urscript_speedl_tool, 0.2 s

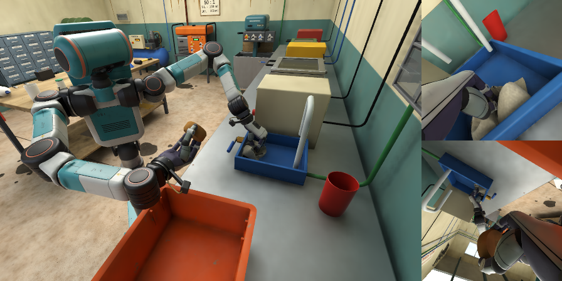R -55 312 497, 47 -57 67, 9 79 60, 60, tips 14 11 122, 21 86 123, 4 86 123, -13 82 120, -28 82 106. L 187 563 740, -2 100 -4, -88 0 47, 0, tips 15 -41 123, 22 -53 121, 4 -47 123, -12 -47 120, -28 -49 106. Camera 596, -3 56 83, 100 4 0

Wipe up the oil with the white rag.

speedl(in_tool([0.002, 0.000, 0.001, 0.00, 0.00, 0.00]), a=5) # right
rq_move(129) # right
set_thumb([0.000, 0.000, 0.000]) # right
set_index([0.000, 0.000, 0.000]) # right
set_middle([0.000, 0.000, 0.000]) # right
set_ring([0.000, 0.000, 0.000]) # right
set_little([0.000, 0.000, 0.000]) # right
speedl(in_tool([0.137, 0.000, 0.007, 0.00, 0.00, -0.01]), a=5) # left
rq_move(254) # left
set_thumb([0.000, 0.000, 0.000]) # left
set_index([0.000, 0.000, 0.000]) # left
set_middle([0.000, 0.000, 0.000]) # left
set_ring([0.000, 0.000, 0.000]) # left
set_little([0.000, 0.000, 0.000]) # left
